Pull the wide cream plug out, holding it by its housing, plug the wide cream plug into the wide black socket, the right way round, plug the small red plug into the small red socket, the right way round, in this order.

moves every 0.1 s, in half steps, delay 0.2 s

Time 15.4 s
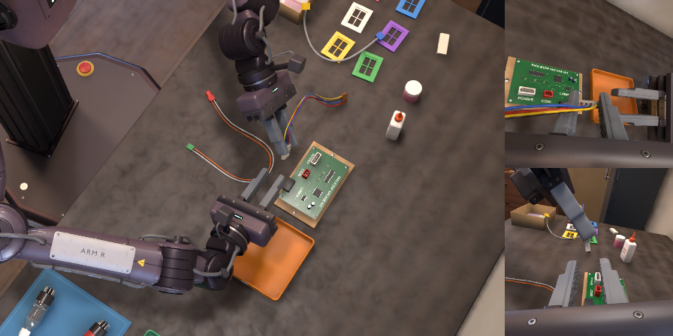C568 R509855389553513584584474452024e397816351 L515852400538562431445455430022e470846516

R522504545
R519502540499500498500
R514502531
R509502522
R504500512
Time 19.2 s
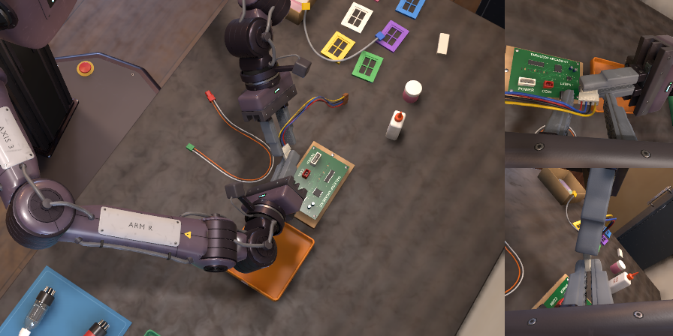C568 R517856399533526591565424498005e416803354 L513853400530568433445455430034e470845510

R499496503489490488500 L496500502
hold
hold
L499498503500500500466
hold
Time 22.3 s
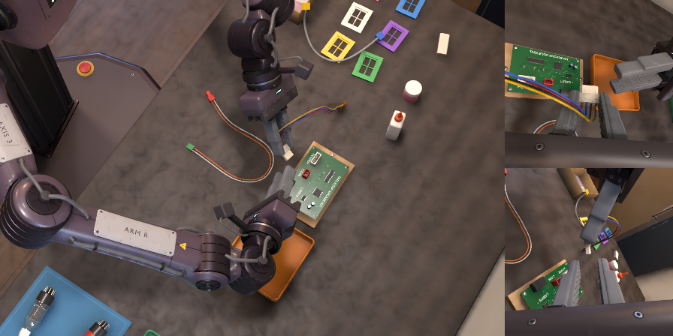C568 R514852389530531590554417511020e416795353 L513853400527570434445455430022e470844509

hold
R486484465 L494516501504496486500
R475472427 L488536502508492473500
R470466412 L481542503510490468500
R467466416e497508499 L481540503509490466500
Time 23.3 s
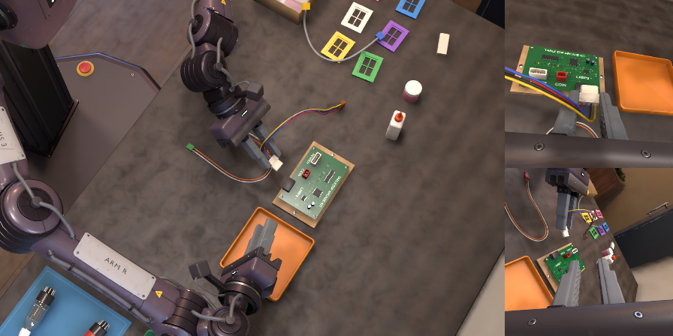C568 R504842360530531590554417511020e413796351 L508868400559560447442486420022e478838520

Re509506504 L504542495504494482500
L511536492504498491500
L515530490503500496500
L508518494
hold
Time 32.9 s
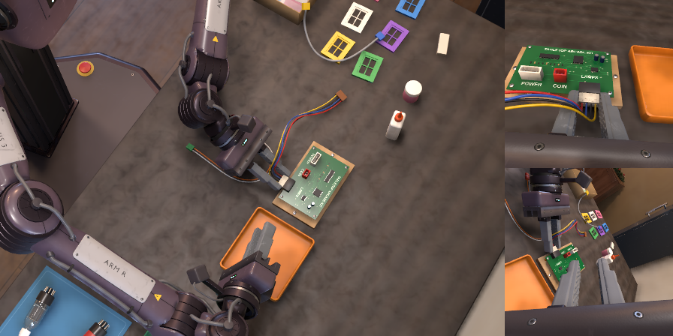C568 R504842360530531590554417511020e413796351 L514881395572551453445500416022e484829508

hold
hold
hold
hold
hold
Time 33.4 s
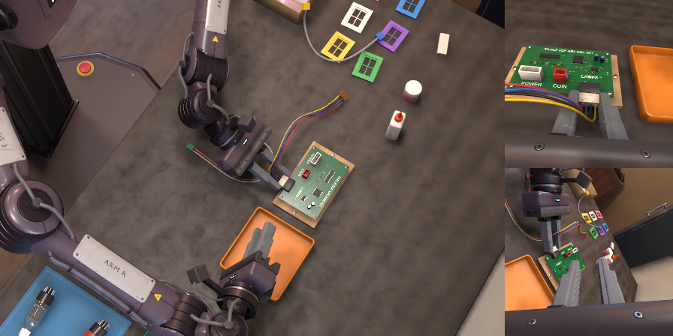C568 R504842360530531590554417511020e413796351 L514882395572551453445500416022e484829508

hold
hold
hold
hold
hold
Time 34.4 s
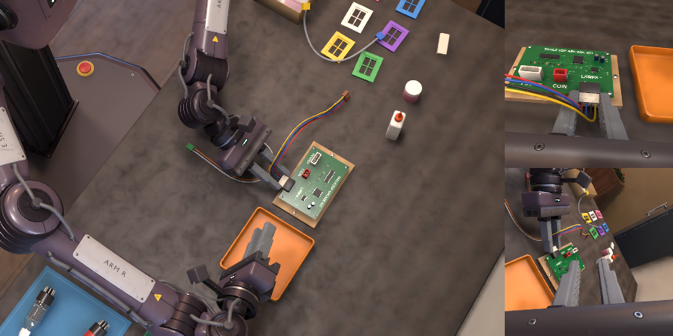C568 R504842360530531590554417511020e413796351 L514882395572551453445500416022e484829508

hold
hold
hold
hold
hold
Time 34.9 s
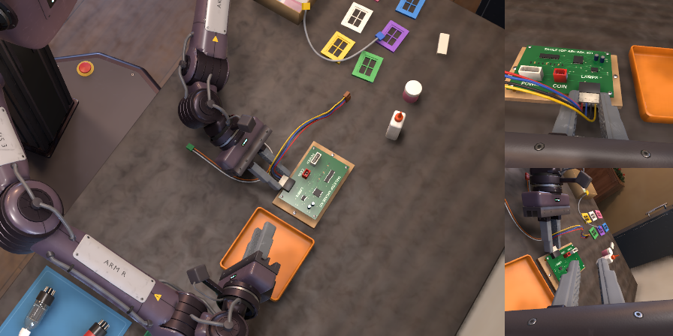C568 R504842360530531590554417511020e413796351 L514882395572551453445500416022e484829508

hold
L495498503
L493498504
hold
hold
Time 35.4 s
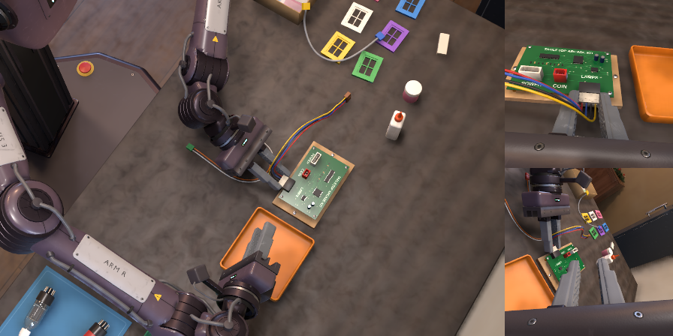C568 R504842360530531590554417511020e413796351 L514882395572551453445500416022e484829508

hold
hold
hold
hold
hold
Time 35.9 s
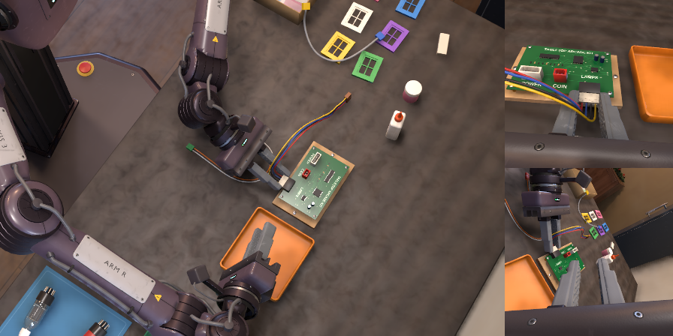C568 R504842360530531590554417511020e412796351 L514882395572551453445500416022e484829508

hold
hold
hold
hold
L495498503
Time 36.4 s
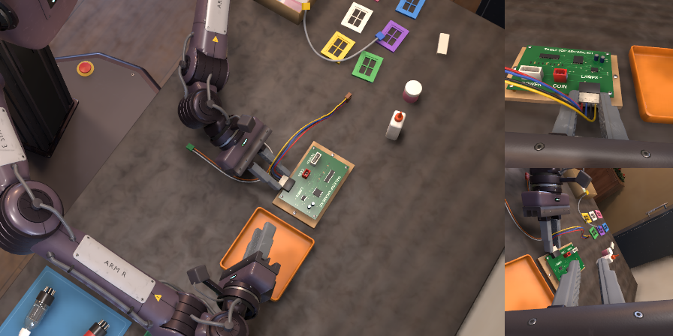C568 R504842360530531590554417511020e412796351 L514882395572551453445500416022e484829508

L496498502500500500515
hold
hold
hold
hold
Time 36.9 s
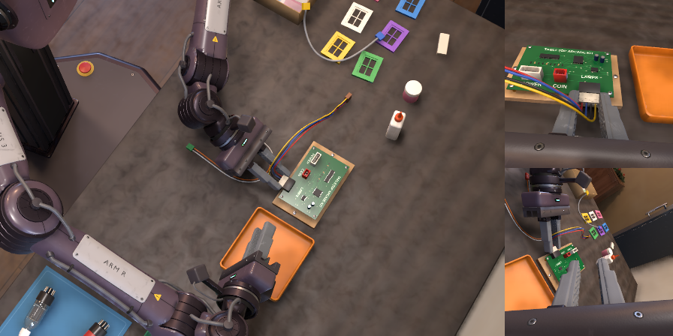C568 R504842360530531590554417511020e412796351 L514882395572551453445500416022e484829508

hold
hold
hold
hold
hold
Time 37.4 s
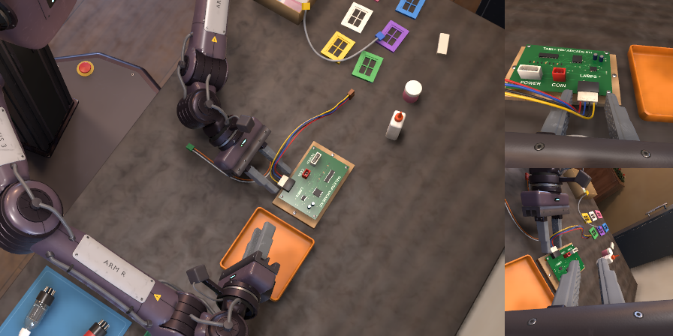C568 R504842360530531590554417511020e412796351 L513882395572551453445500416037e484829508

L500498504
hold
hold
hold
hold
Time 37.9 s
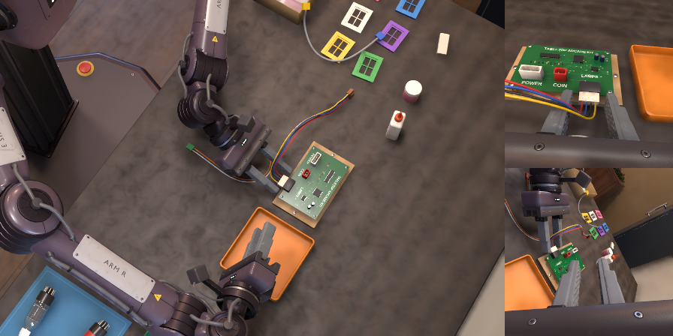C568 R504842360530531590554417511020e413796351 L514882395572551453445500416037e484829508

hold
hold
L499498503
hold
hold
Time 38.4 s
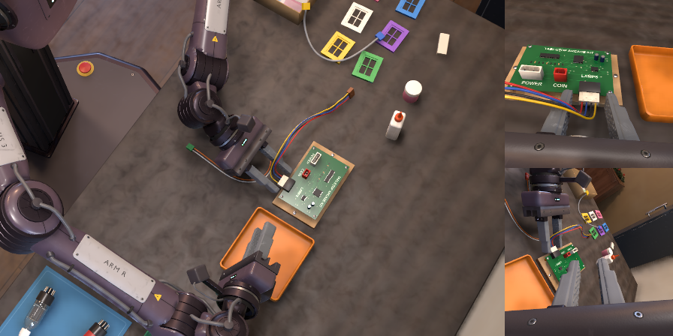C568 R504842360530531590554417511020e413796351 L514882395572551453445500416037e484829508

hold
hold
L481496515
L462492527
L457490530
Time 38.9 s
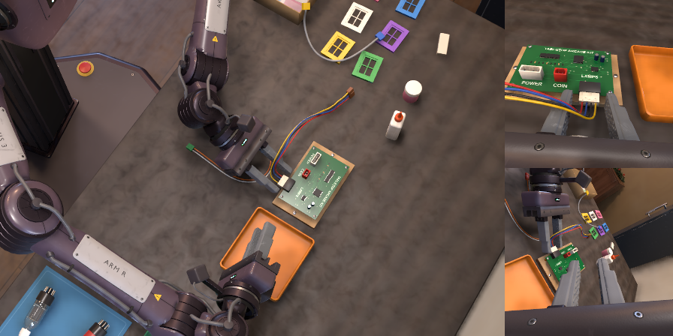C568 R504842360530531590554417511020e413796351 L514882395572551453445500416037e484829508

L457488530
L457472530
L458454527
L461442525
L466436522
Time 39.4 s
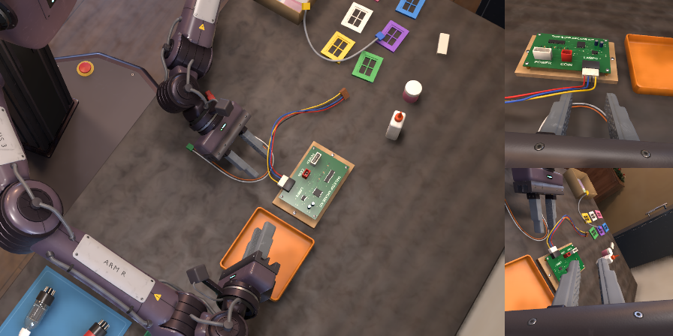C568 R504842360530531590554417511020e413796351 L503878402572551453445500416037e486826512

L482458516
hold
L499498503
hold
hold
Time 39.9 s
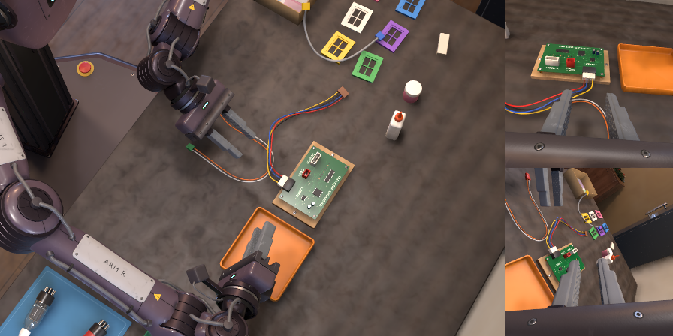C568 R504842360530531590554417511020e413796351 L496866407572551453445500416037e488824516

hold
R484502513508506511516 L480496535506510508500
R471508522515512524500 L464494569514522513500
R467508527516514526500 L459492580515524515500
R467508524517514523500 L460492575515524515500
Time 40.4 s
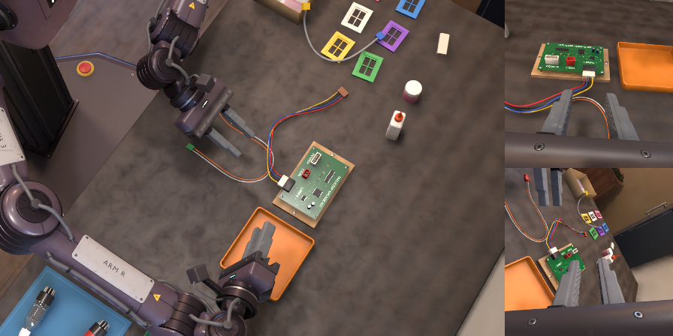C568 R503843360530530591557418508020e411796350 L494866409569554452443500418037e487826520

R469512519517512523500 L465500571515522515500e394588578
R473510517517512523500 L466508568514520513500e387578552
R474510518517512523500 L467516567514520513500e373576529
R471512522516512526500 L467528570514520513500e358572509
R467510524517514527500 L467540570514518513500e366554498
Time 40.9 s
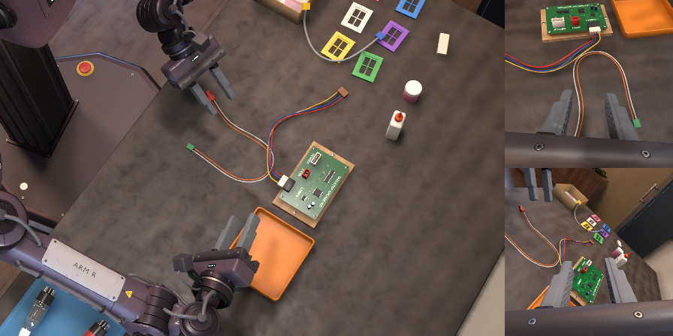C568 R494846366536522591576436485036e397795346 L483866431547570447424502435037e457851547

R466510522518514526500 L467552567514518513500e403528504
R468512521518514526500 L474544550510514511500e446508508
R471512522518514526500 L487524523505506506500
R468512521518514526500
R467512519518512526500
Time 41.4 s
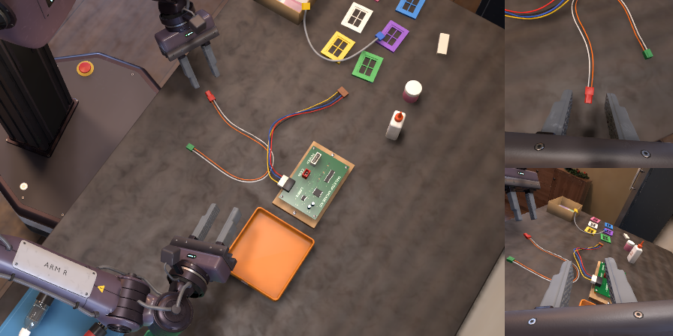C568 R487849371542517589585459467036e388795344 L475876447531580449415500448037e436857550

R468514521518512526500
R469512523518514526500
R469512523518514526500 L499500503
R468512521518514526500
R473510517515512519500
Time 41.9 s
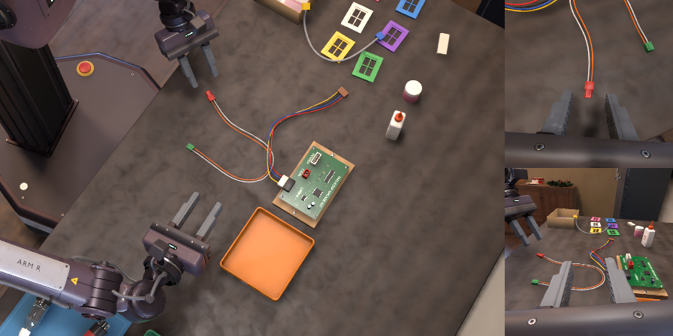C568 R478854377550513586587489451036e377796344 L475877447530581450414500448037e435858549

R487504509507506510500
R497500504
hold
hold
hold
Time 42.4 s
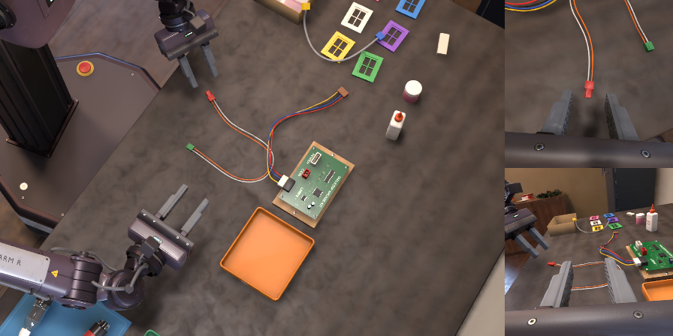C568 R473856380555512583582507444036e371796345 L475877448530581450415500448037e435858550

hold
hold
L498500501
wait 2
L504516491500502500488
L509534482
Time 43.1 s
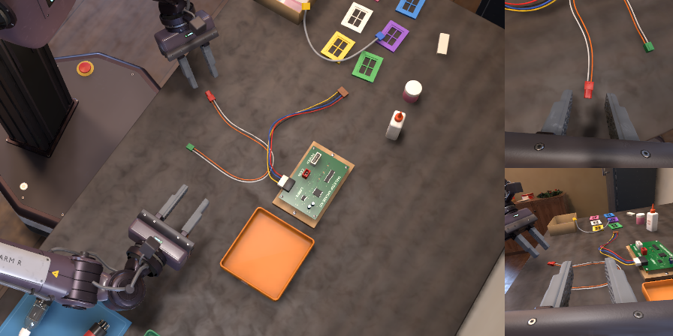C568 R473856380555512583583507444036e371796345 L475877447530581450415500448037e435857550

L509534486500502500500
L506524495
L502518499
L499514503
L497508504
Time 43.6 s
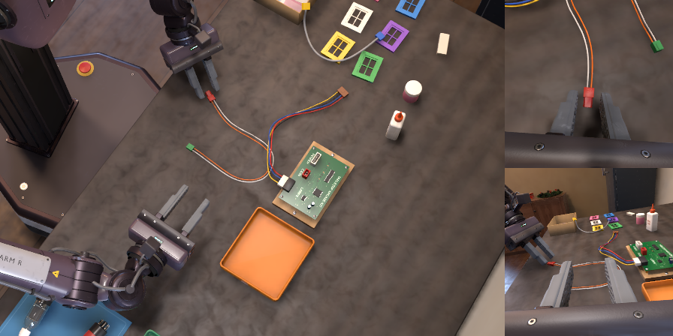C568 R473856380555512583583507444036e371796345 L477884444530581450414500449025e441854554

hold
hold
L498498501499500498475
hold
hold
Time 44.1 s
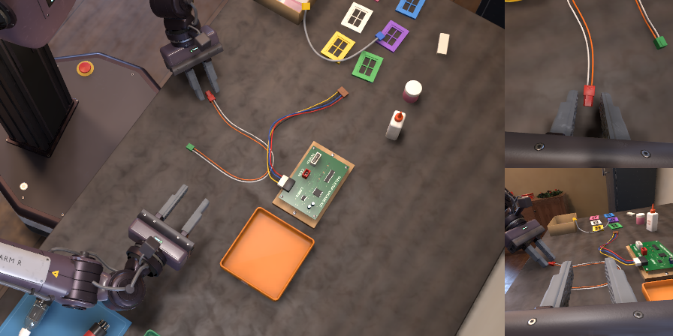C568 R473856380555512583583507444036e371796345 L477886444530581449414500449025e442853556

hold
hold
hold
hold
hold
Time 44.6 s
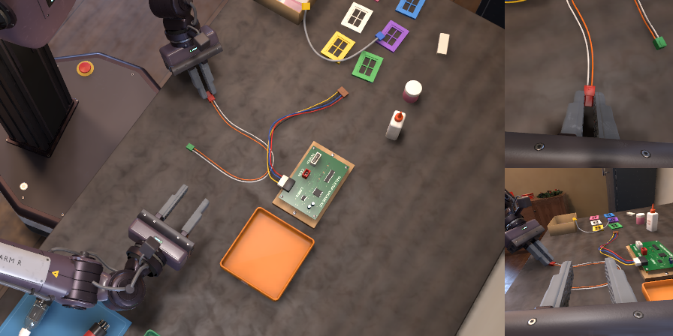C568 R473856380555512583583507444036e371796345 L477886444530581449414500449010e443852557

L500474500
L502450499498504501500
L507446492492510502500e475534436
L511454483488518502500e495520448
L515468476483524502500e514506470
L517480473481526503500e519498490
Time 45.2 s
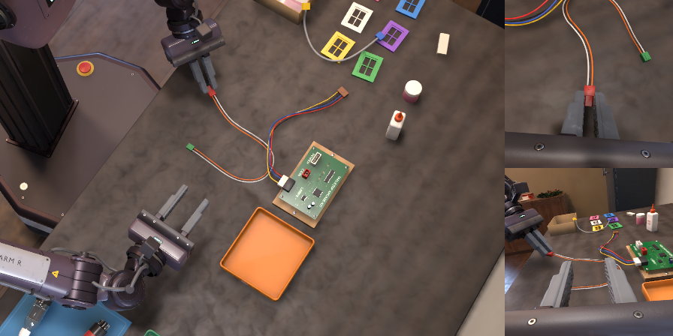C568 R473856380555512583583507444036e371796345 L478876442527578444411498454010e439857549

L519486472479528502500
L516488471479528502500
L517488473479526502500
L517488473480526501500
L517488473480528501500
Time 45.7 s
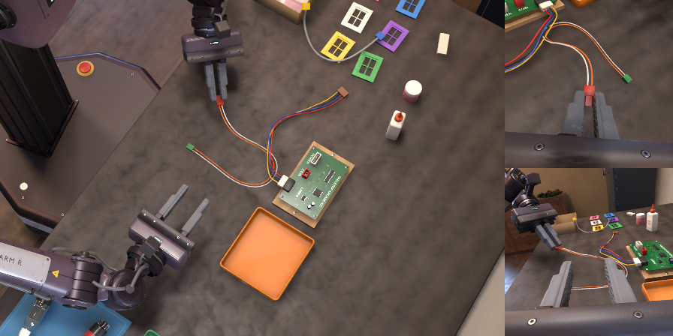C568 R473856380555512583583507444036e371796345 L483872434508567426403489480010e443857545

L516488474479528502500
L515488476479528502500e539490479
L515488476479528502500e548482484
L516488475480526501500e552478479
R502498508 L517488477481526503500e555476476
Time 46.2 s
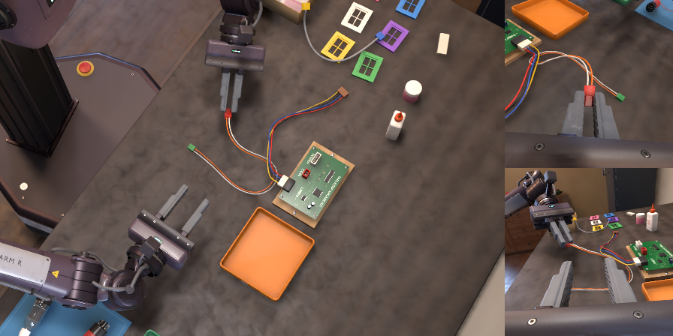C568 R473856380555512583583507444036e371796345 L487869426485551416401486509010e452855540

R519504535 L515488476480528504500e558470474
R538508564 L516488478479528502500e561462470
R547510577 L517488480480528501500e563456465
R549510576 L517488480480526501500e563452456
R547508577 L516488478479526502500e564444446
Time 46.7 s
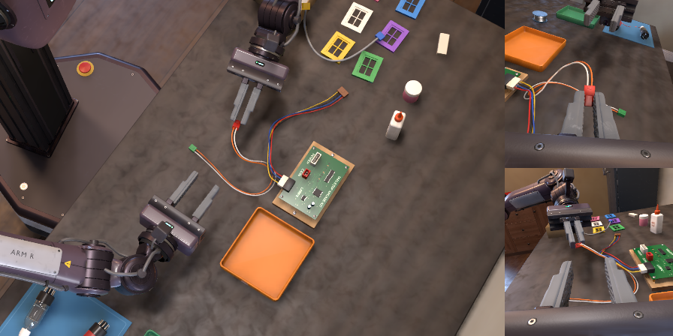C568 R479857389555512583583507444036e375797344 L492866419461534414408488537010e467848534

R543506572 L512488480481526503500e560438439
R525504543497500499500 L511490490489514501500e538456455
R507500514 L502494499497504499500e513482482
R497498504500500500500
hold
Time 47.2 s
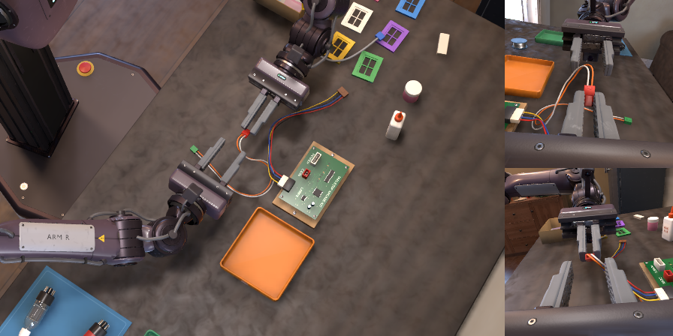C568 R490860404555512583583506444036e386802345 L496864414444521420417493555010e482834521

hold
L501500502
hold
hold
R500498500
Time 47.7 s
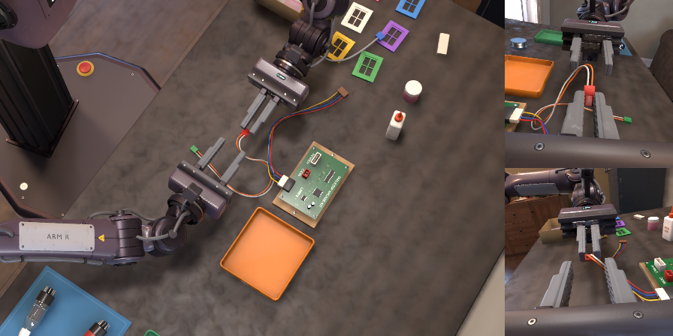C568 R490860405555512583583507444036e386802345 L496864414444521420417493555010e482834521

hold
R499498503
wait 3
R509500518500500500487
R519502533
R521504536
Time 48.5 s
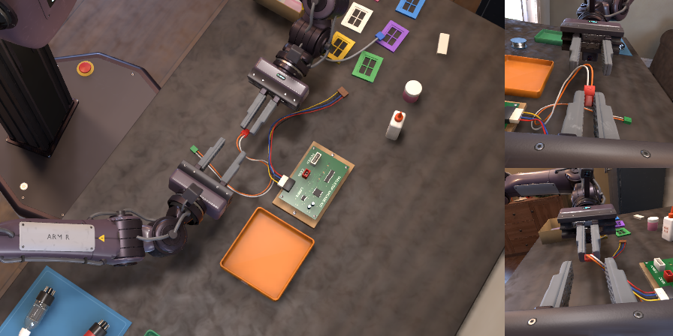C568 R490860404555512583583507444036e387802345 L496864414444521420417493555010e482834521

R516502530
R510500524
R508500519
hold
hold
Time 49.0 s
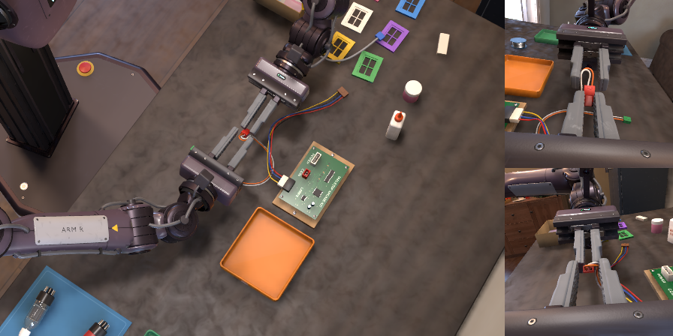C568 R495861412555512583583507444023e392804346 L496864414444521420417493556010e482834521

R499498503500500500477
hold
hold
hold
hold
hold
